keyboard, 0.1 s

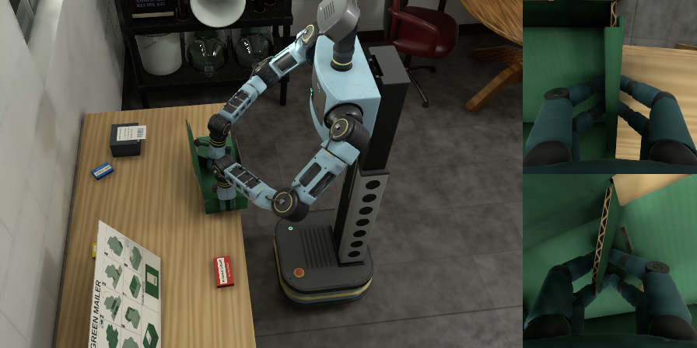R -172 1596 1346, -12 99 -10, 16 12 98, 0, tips 19 -9 129, 19 3 127, -19 4 129, -19 -5 130. L -117 1583 1156, 0 100 -1, 18 -1 -98, 4, tips 19 11 128, 19 -9 128, -19 -9 127, -19 11 128. Base. Camera 2395, 0 77 64, 100 -1 0

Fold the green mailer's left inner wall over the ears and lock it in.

L> r1 s1 x1 thumb 0 3 1 index 0 -4 2 middle 0 -4 2 ring 0 5 2
